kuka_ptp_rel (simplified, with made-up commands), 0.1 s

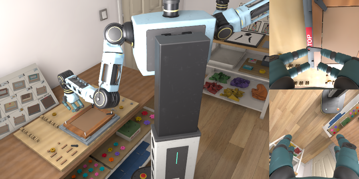R joints 19 115 -13 126 -66 83 118, 341 -370 425, 0 0 -100, 0 100 0, 112, tips 19 -66 131, 19 66 131, -19 66 131, -19 -66 131. L joints -27 9 46 109 26 -94 5, 199 498 89, 1 -1 -100, -73 -68 0, 26, tips 19 21 108, 19 -21 108, -19 -17 107, -19 17 107. Torso joints 830. Base. Camera -881 272 904, 83 -10 -55, -14 -99 -4

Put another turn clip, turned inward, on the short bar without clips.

L: PTP_REL {A1 0.67, A2 -1.72, A3 3.80, A4 -0.77, A5 -0.66, A6 -0.06, A7 5.28}
L: GRIP(11.3)
